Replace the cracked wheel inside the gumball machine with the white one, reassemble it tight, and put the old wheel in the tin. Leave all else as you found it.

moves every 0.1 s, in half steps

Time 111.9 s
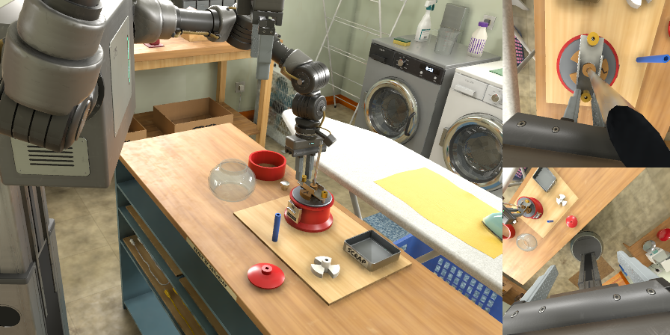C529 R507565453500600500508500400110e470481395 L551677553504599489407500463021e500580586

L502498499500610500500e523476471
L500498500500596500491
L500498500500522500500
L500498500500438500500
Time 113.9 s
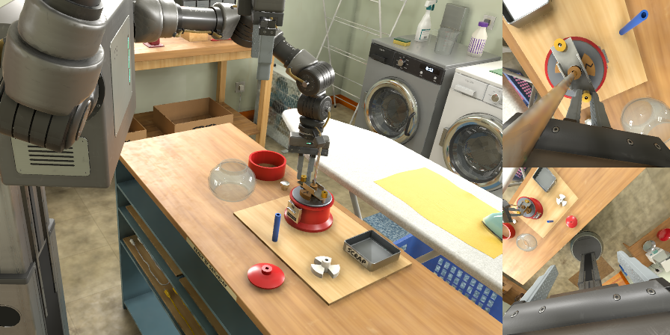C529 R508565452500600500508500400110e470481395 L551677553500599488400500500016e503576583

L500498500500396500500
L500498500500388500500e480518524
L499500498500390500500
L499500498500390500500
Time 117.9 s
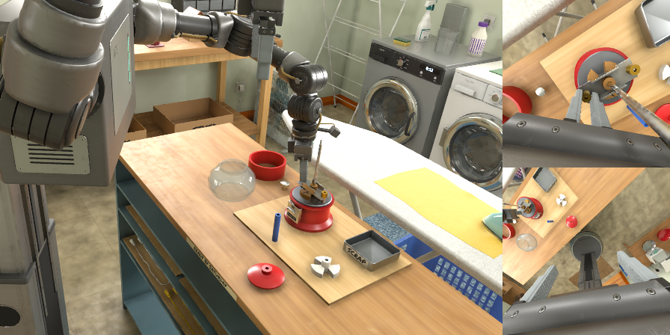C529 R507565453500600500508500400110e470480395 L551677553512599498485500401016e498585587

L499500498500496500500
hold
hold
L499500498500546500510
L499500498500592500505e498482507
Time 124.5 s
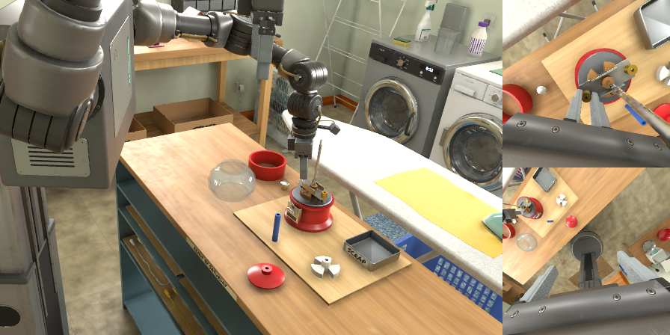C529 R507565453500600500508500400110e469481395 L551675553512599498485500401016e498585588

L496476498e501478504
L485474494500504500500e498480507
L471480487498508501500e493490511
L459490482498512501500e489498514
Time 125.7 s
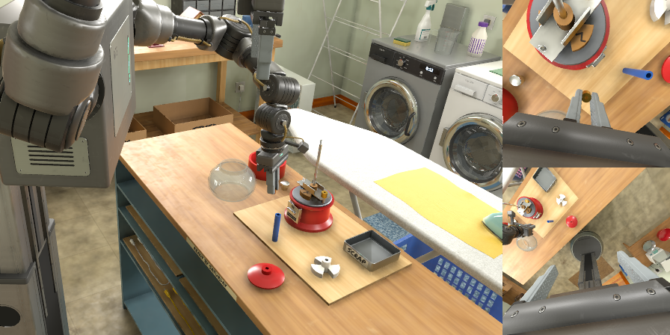C529 R507565453500600500508500400110e470481395 L528686543510599495453500412016e492590594

L471570487500520500500
L477558490499516498500
L481546492499514498500
L488530494500510500500
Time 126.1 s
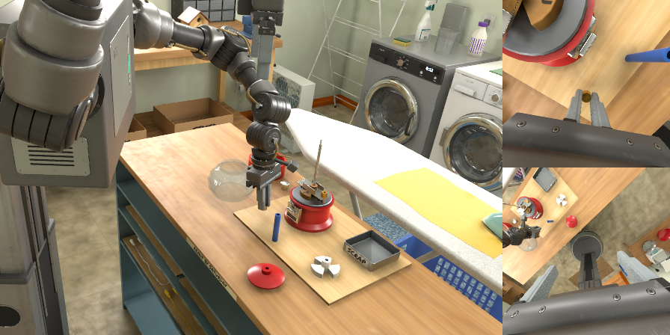C529 R507565453500600500508500400110e470481395 L523697541510599493443500418016e490598593

L492518496500506500500
Le503498497
L500502500
hold
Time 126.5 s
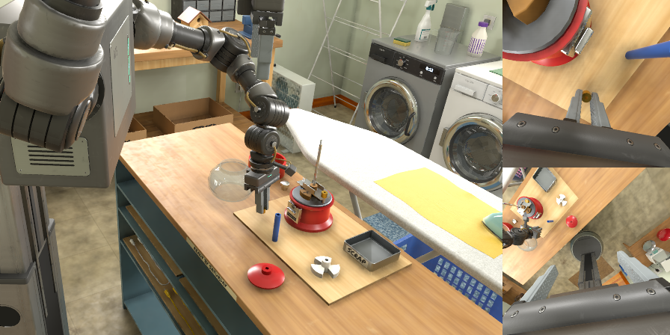C529 R507565453500600500508500400110e470481395 L523699541510599493442500419016e490599592

hold
L500504500
L498508501
L500516500
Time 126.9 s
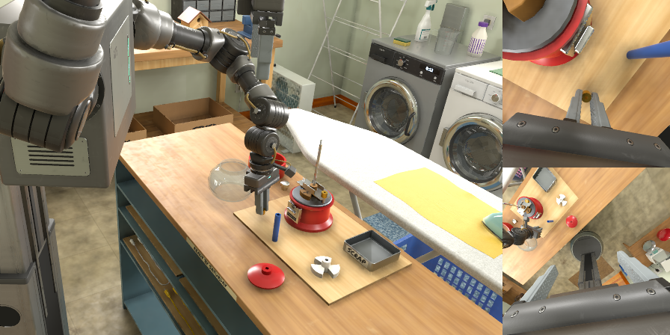C529 R507565453500600500508500400110e470481395 L523700541510599493442500419016e490599592

L500522500
L499520498
L499512498500500500514
hold
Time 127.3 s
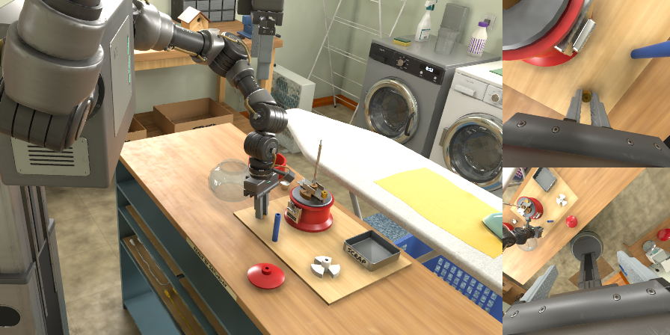C529 R507565453500600500508500400110e470481395 L523704541510599493442500419016e489602591

L500502500
hold
hold
hold
hold
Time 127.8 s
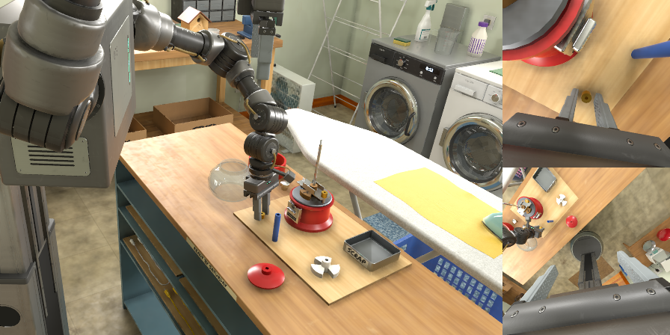C529 R507565453500600500508500400110e470481395 L523704541510599493442500419030e489602591

L500488500
L502474499502502499500
L507454492503510500500
L510440484503518503497
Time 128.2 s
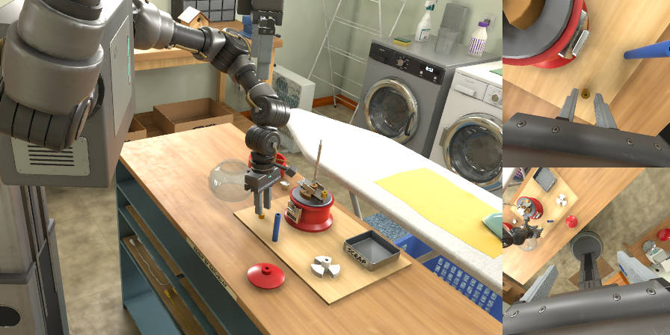C529 R507565453500600500508500400110e470481395 L524697540509599493438501421030e490599591

L517428476504526505500
L521424472504532505500e538446477
L523424471504534505500e538442474
L523426471505534506500
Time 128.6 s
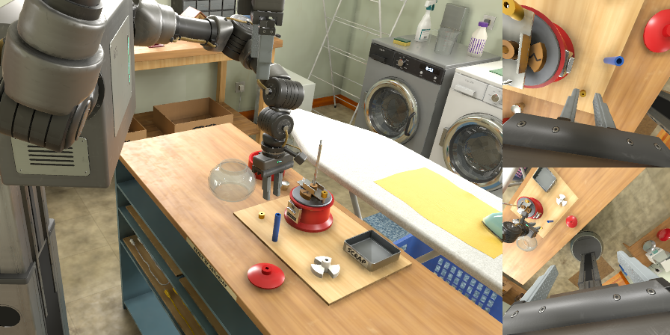C529 R507565453500600500508500400110e470481395 L528681534505600494422500438027e498588587

L527434473507532505500
L534444475505532503497
L539458478504530502500
L545468482504528502500
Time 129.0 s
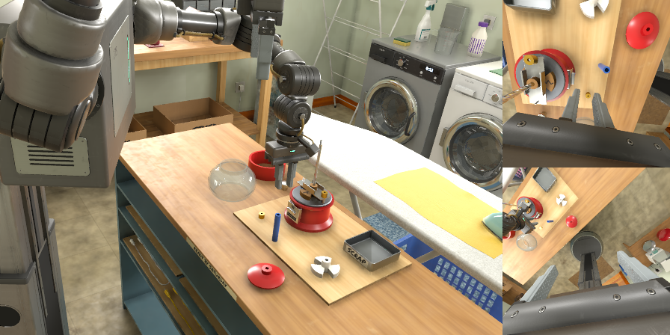C529 R507565453500600500508500400110e470481395 L536670529502600497409500458024e504579580

L551482487504526502500
L555492489504524502500
L555498494506524501500
L553498498506522501497e522476451
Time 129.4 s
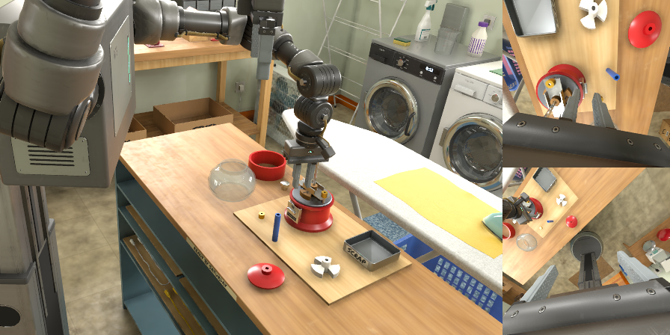C529 R507565453500600500508500400110e470481395 L547668527500600501403500475024e510576570

L549498504503520500500
L546498506503520500500
L541500513504520499500
L538500518504518499500
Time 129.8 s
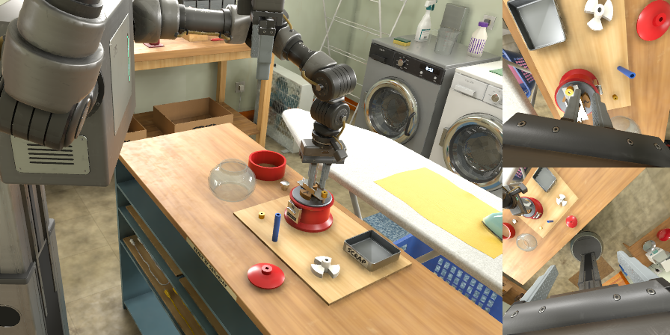C529 R507565453500600500508500400110e470480395 L557668529500600503401500490021e514573561

L532500520503514500500
L528500519502512499500
L523500515502512499500
L517500512502510499500
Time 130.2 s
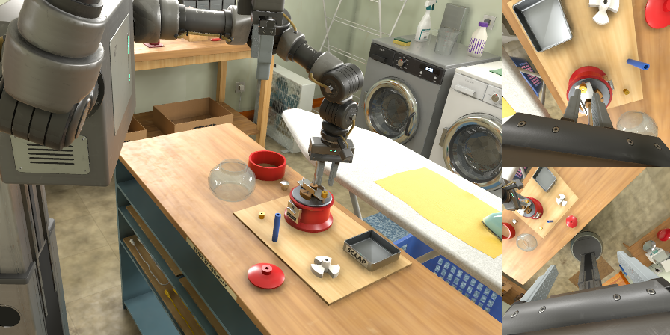C529 R507565453500600500508500400110e470480395 L563668533500600505400500499021e515573557

L512500508
L507500505502502499500
hold
hold
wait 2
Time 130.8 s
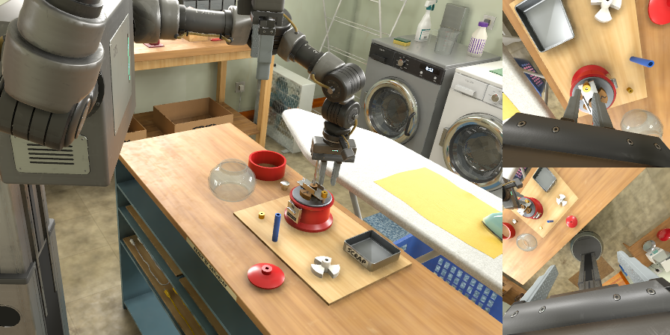C529 R507565453500600500508500400110e470480395 L564668534501600505400501501021e515573556

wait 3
L498504501
L500510503
L500518503
L500526500
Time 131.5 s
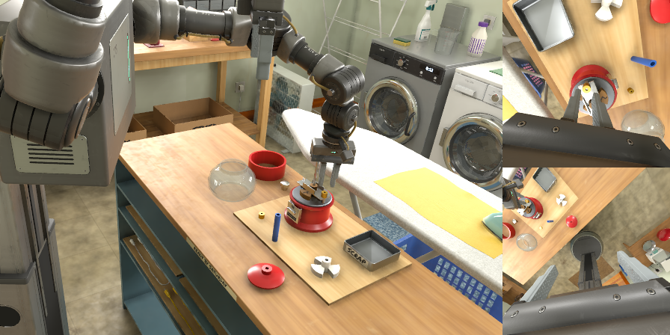C529 R507565453500600500508500400110e470480395 L564670534501600505400500501021e515575556

L500530500501500502500
L500528500
L499522498
L499512498
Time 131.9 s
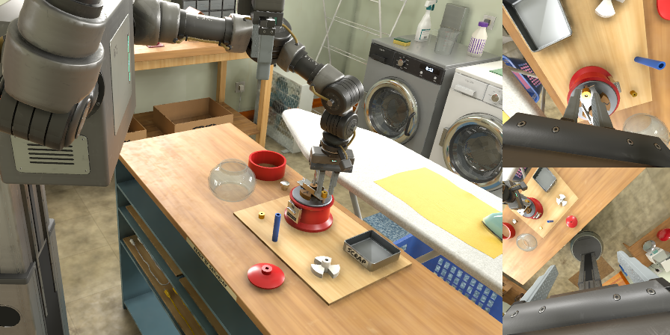C529 R507565453500600500508500400110e470480395 L564676534500600506400500501021e515579554

L500506500
hold
hold
L500498500500500500488
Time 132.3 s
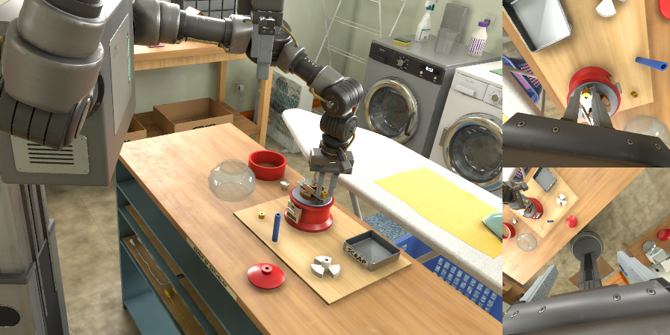C529 R507565453500600500508500400110e470480395 L564677534500600506400500501021e515579553

hold
hold
hold
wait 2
L500500500499460498500
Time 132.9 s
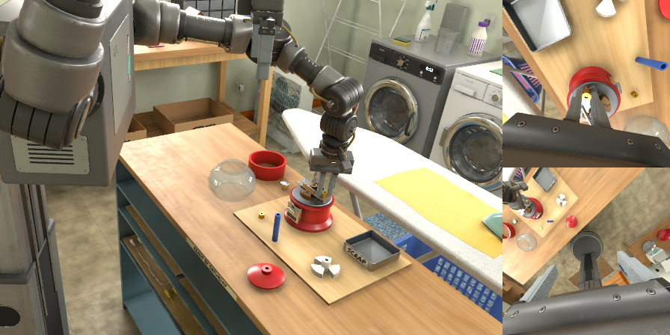C529 R507565453500600500508500400110e470480395 L564677534500600506400500498016e515579554

L500500500499420498500
L500500500500404500500
L500500500500404500500e502512490
L500500500500406500504
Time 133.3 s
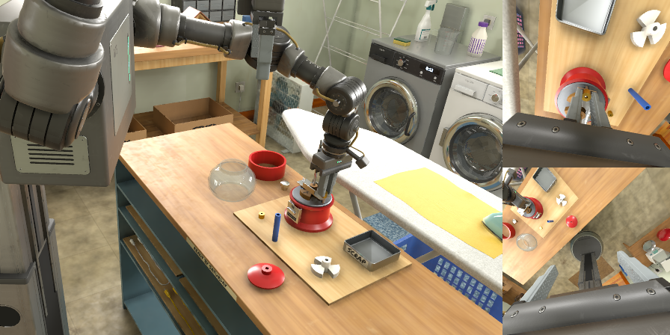C529 R507565453500600500508500400110e470481395 L564677534497600504425500434016e515583553

L500500500500406500500e503502495
L500500500500404500500
L500500500500412500500e500498500
L500500500500444500500
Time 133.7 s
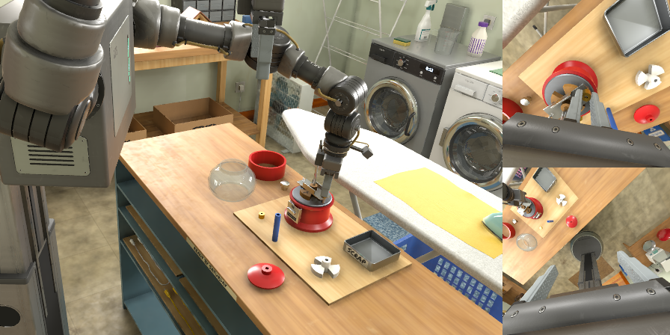C529 R507565453500600500508500400110e470481395 L564677534495600501481500402016e515584552

hold
L500500500500496500500
hold
hold
L500500500500546500510
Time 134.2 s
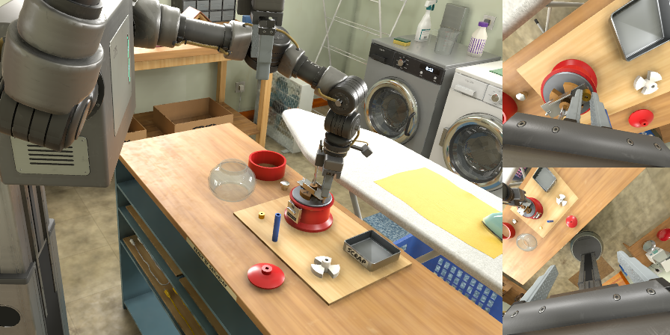C529 R507565453500600500508500400110e470481395 L564677534495600501485500401016e515583552

L500500500500592500506
L500500500500610500500e503470497
L500500500500610500500
L500498500500610500500
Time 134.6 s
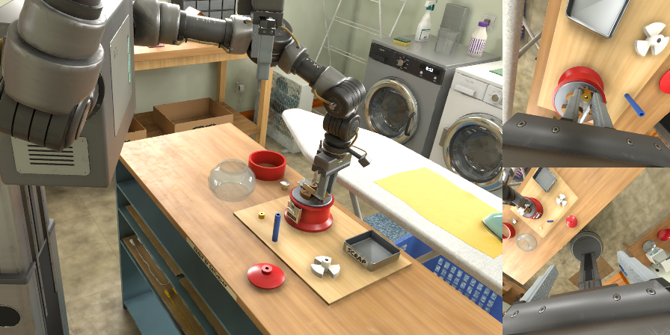C529 R507565453500600500508500400110e470481395 L564677534497600504422500437022e516578551

L499500498500608500500
L498500501500610500500e498482510
L500500500500596500490e497498513
L500500500500518500500
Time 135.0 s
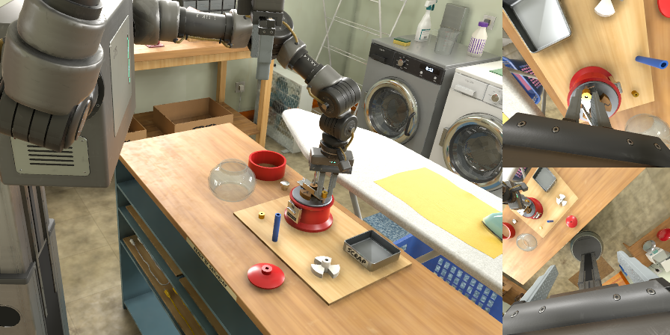C529 R507565453500600500508500400110e470481395 L564677534501600506400500510017e516575553

L499500498500436500500
L499500498500396500500
L500500500500388500500
L500500500500388500500
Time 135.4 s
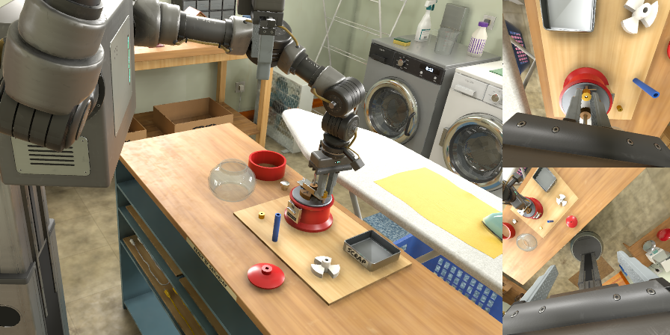C529 R507565453500600500508500400110e470481395 L564677534497600505413500451017e515581552

L500500500500390500500e498520494
L500500500499390498500e498510501
L500500500499404498510
L500500500500480500505e500494500
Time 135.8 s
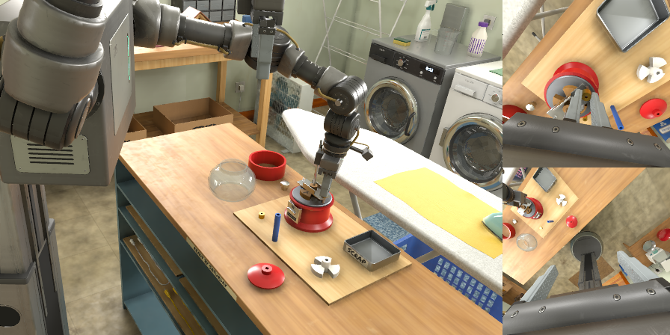C529 R507565453500600500508500400110e470480395 L564677534495600502472500404017e515584552

L500500500500562500500
L502500499500604500500
L500500500500610500500
L500500500500612500500e503468500
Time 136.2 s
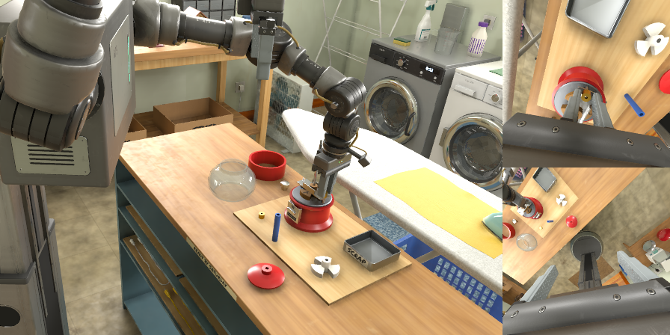C529 R507565452500600500508500400110e470481395 L564677534497600504422500437022e516580552

L498500501500610500500
L500498500500608500500e502482506
L500498500500594500490
L500500500500520500500
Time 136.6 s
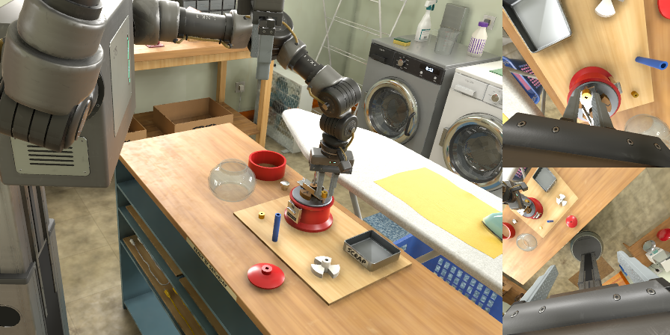C529 R507565453500600500508500400110e470481395 L564677534500600505400500510021e516575553

L500500500500438500500
L500500500500398500500
L500500500500390500500
L500500500500388500500
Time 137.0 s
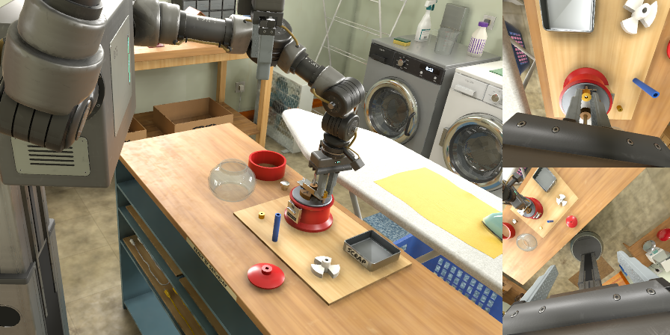C529 R507565453500600500508500400110e470481395 L564677534497600505413500451017e516580552

L500500500500388500500
L500500500500390500500e499516498
L500500500500406500510e498504501
L500500500500482500505
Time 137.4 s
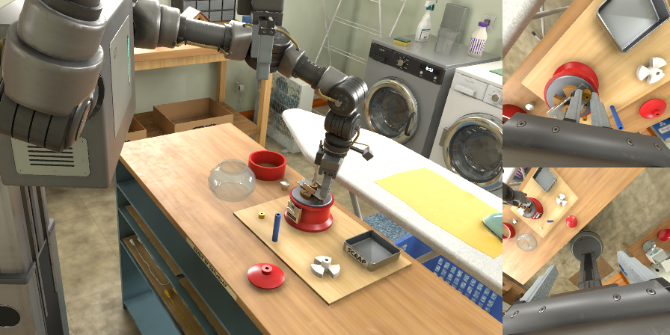C529 R507565453500600500508500400110e470481395 L564677534495600502472500404017e515583552

L500500500500562500500
L499500498500604500500
L499500498500610500500e504472499
L500498500500610500500
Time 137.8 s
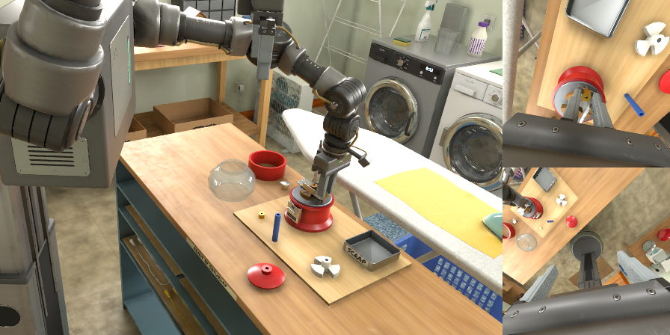C529 R507565453500600500508500400110e470481395 L564677534496600504422500437022e516579551

L500498500500610500500
L498500501500608500500
L500500500500596500490e494492512
L500500500500520500500
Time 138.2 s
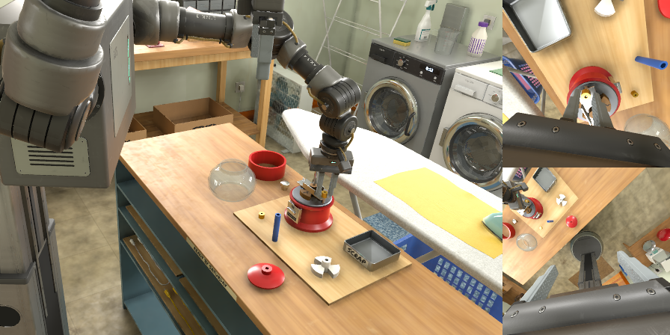C529 R507565453500600500508500400110e470481395 L564677534500600506400500510022e516575553

L501500502500438500500
L500502500500398500500
L500502500500388500500
L500502500500388500500
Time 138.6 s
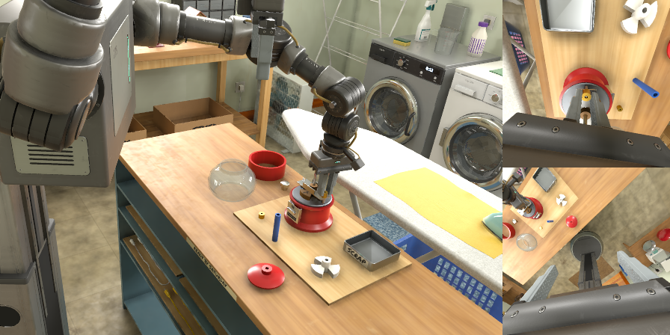C529 R507565452500600500508500400110e470481395 L564677534497600505413500451016e515581552

L500502500500388500500
L500502500500388500500e499512498
L500502500500404500510e498498501
L500502500500480500505
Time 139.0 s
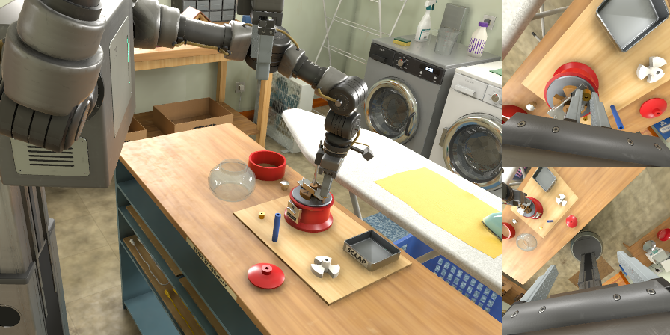C529 R507565453500600500508500400110e470481395 L564677534495600502471500404016e515583552

L500502500500560500500
L500500500500602500500e502472499
L500498500500610500500
L500498500500610500500
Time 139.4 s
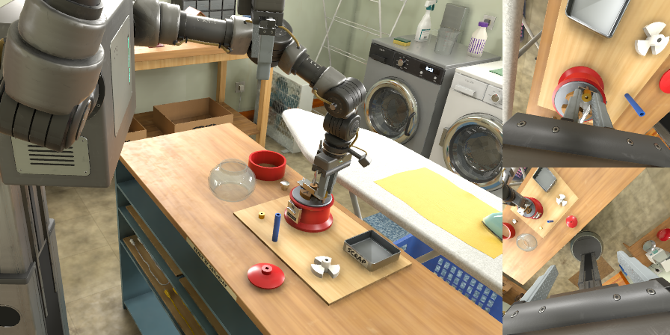C529 R507565453500600500508500400110e470481395 L564677534496600504422500437021e516579551

L499498498500610500500
L498500501500610500500e498480510
L501500502499594498491e500494516
L501500502500518500500
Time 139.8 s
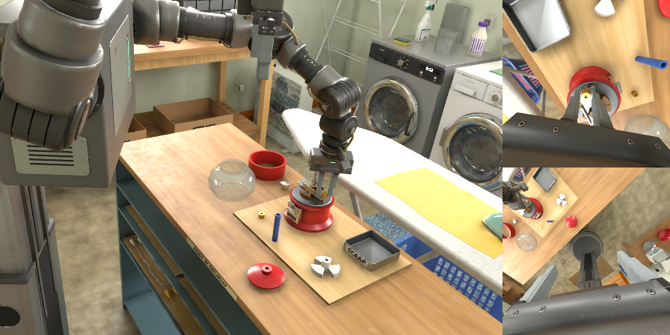C529 R507565452500600500508500400110e470481395 L564677534500600505400500510021e516575553

L500500500500438500500
L499500498500398500500
L500500500500388500500
L500500500500388500500
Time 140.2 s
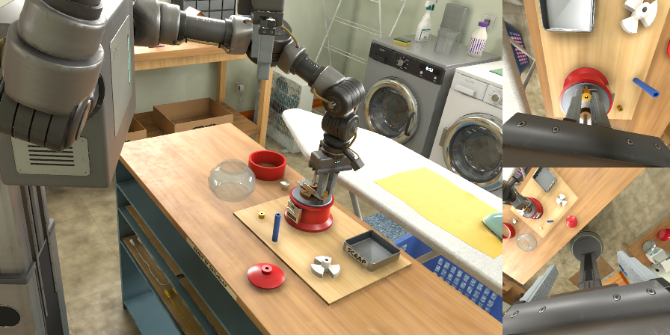C529 R507565453500600500508500400110e470481395 L564677534497600505412500452016e515580552

L500500500500388500500
L500500500500390500500e500512497
L500500500500396500500
L500500500500436500500e500498503
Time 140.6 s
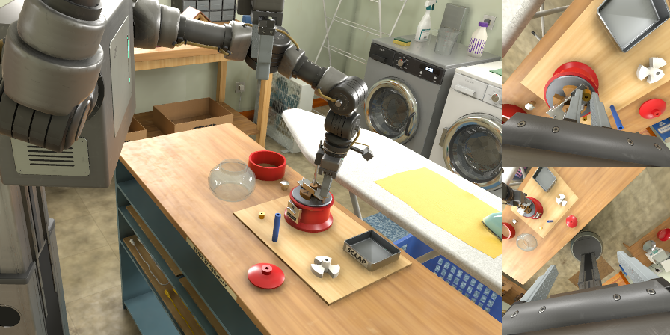C529 R507565453500600500508500400110e470481395 L564677534494600501474500403016e515584552

hold
hold
L500500500502500499500
hold
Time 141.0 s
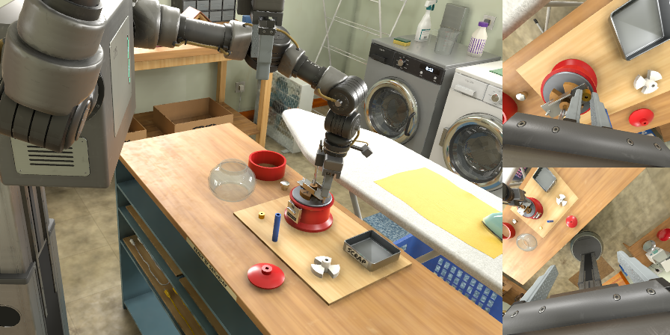C529 R507565453500600500508500400110e470481395 L564677534495600501485500401016e515583552

L500500500500500500500
hold
hold
L500500500500546500510
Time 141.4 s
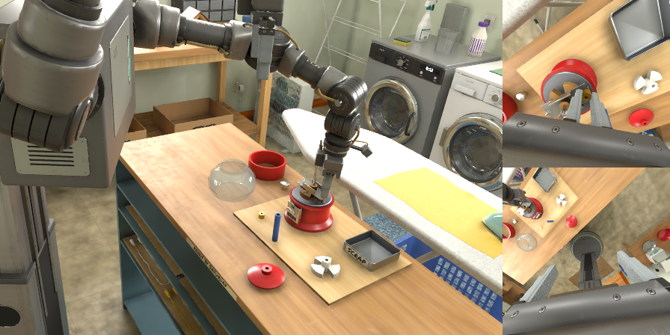C529 R507565453500600500508500400110e470481395 L564677534495600501481500402016e515583552

L500500500500590500505
L500500500500608500500
L500498500500610500500
L500498500500610500500
